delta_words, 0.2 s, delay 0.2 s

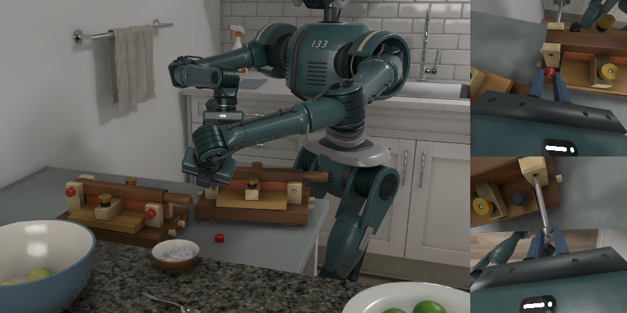R -35 440 1356, -3 97 -25, -99 1 16, 20. L -67 441 1149, -6 68 73, 96 25 -15, 19. Base. Camera 543, 0 31 95, 100 1 0

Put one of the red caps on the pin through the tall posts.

R left 3 near 18 tipaway 0 close 5 L right 0 close 18 B500500500
